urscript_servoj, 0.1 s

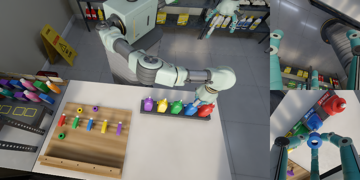R joints 101 16 -104 62 -104 100 -131, 622 -105 221, 1 5 -100, 81 -58 -2, 29, tips 0 -23 146, 19 11 146, -20 11 146. L joints 127 39 -98 98 -104 125 -74, 452 201 415, 0 0 -100, 0 -100 0, 142, tips 0 82 147, 71 -41 147, -71 -41 147. Torso joints 455. Base. Camera 581 -548 879, -34 34 -88, 72 69 -1
servoj([1.7704, 0.2775, -1.8203, 1.0812, -1.8222, 1.7459, -2.2911]) # right
rq_move(203) # right
set_thumb([0.000, -0.023, 0.146]) # right
set_index([0.019, 0.011, 0.146]) # right
set_middle([-0.020, 0.011, 0.146]) # right
servoj([2.2104, 0.6729, -1.7178, 1.7055, -1.8148, 2.1891, -1.2949]) # left
rq_move(0) # left
set_thumb([0.000, 0.082, 0.147]) # left
set_index([0.071, -0.041, 0.147]) # left
set_middle([-0.071, -0.041, 0.147]) # left
set_torso([0.455])
set_base([0.000, 0.000, 0.0000])

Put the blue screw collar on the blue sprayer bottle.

servoj([1.7595, 0.2179, -1.8544, 1.0306, -1.8204, 1.7455, -2.4881]) # right
rq_move(229) # right
set_thumb([0.000, -0.013, 0.142]) # right
set_index([0.007, 0.003, 0.140]) # right
set_middle([-0.009, 0.003, 0.141]) # right
set_base([0.000, 0.000, 0.0001])
